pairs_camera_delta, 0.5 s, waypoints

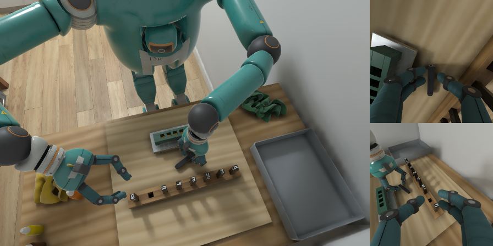R -154 151 499, 73 46 50, -24 86 -44, 26, tips 0 -22 146, 12 21 146, -12 21 146. L 20 106 682, -10 50 86, 61 71 -34, 21, tips 0 20 146, 12 -18 146, -12 -18 146. Base. Camera 1551, 3 -45 -89

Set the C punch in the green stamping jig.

R: position x=+0 y=+0 z=+0 grip=+1 thumb thumb_x=+0 thumb_y=+0 thumb_z=-1 index index_x=+0 index_y=+0 index_z=+0 middle middle_x=+0 middle_y=+0 middle_z=+0 | L: position x=+0 y=+4 z=+8 grip=+1 thumb thumb_x=+0 thumb_y=+0 thumb_z=-1 index index_x=+0 index_y=+0 index_z=+0 middle middle_x=+0 middle_y=+0 middle_z=+0
